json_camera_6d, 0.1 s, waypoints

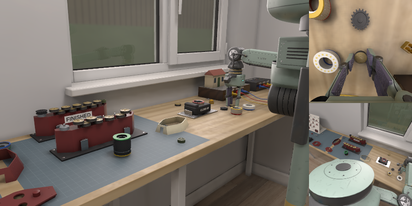R 399 1 1298, 1 97 24, -68 -17 72, 31. Base. Camera 1113, 0 -97 -24
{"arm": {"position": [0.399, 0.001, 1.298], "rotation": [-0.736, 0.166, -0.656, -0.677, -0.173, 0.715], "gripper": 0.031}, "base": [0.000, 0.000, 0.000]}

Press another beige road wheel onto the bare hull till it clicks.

{"arm": {"position": [0.398, -0.028, 1.290], "rotation": [-0.736, 0.168, -0.656, -0.677, -0.169, 0.716], "gripper": 0.000}, "base": [0.000, 0.000, 0.000]}
